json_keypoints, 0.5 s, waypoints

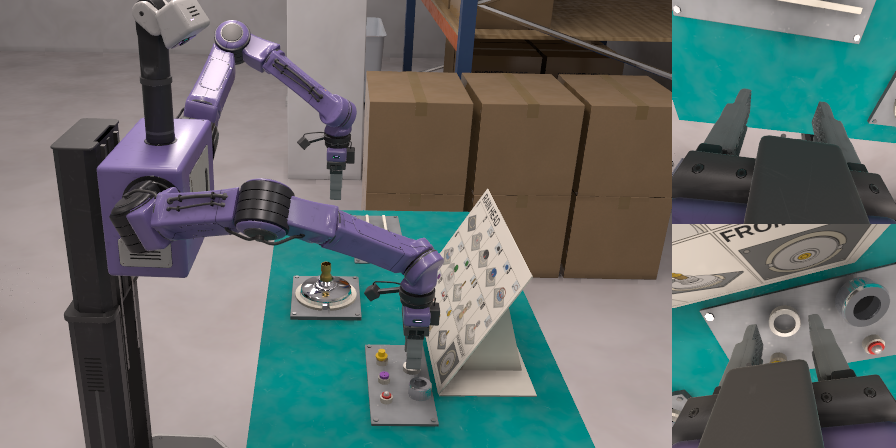R 595 -256 42, 0 0 -100, 0 -100 0, 50. L 417 326 157, 0 0 -100, 0 -100 0, 66. Base. Camera 473 -1591 937, -3 91 -42, 100 4 2
{"right": {"points": [595.0, -255.5, 162.1, 595.1, -220.7, 42.0, 595.2, -290.9, 42.2]}, "left": {"points": [417.5, 326.5, 276.7, 417.5, 283.3, 156.7, 417.4, 369.6, 156.7]}, "base": [0.0, 0.0, 0.000]}

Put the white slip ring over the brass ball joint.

{"right": {"points": [595.3, -255.9, 140.3, 595.4, -221.1, 20.2, 595.6, -291.4, 20.4]}, "left": {"points": [417.3, 326.6, 276.7, 417.4, 283.3, 156.8, 417.4, 369.5, 156.6]}}
